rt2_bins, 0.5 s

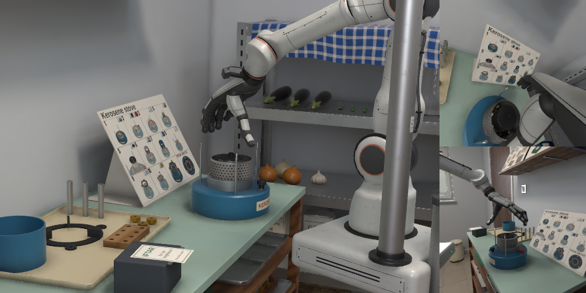R 550 16 206, 0 -2 -100, 98 -21 1, 136, tips 21 -42 159, 30 172 160, 6 173 161, -18 174 156, -40 165 132. Base. Camera -789 1433 607, 68 -70 -21, -72 -70 2

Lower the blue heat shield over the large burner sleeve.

0 133 219 130 128 128 148 0 128 135 133 128 119 135 128 119 135 128 118 135 128 123 132 128 128 128
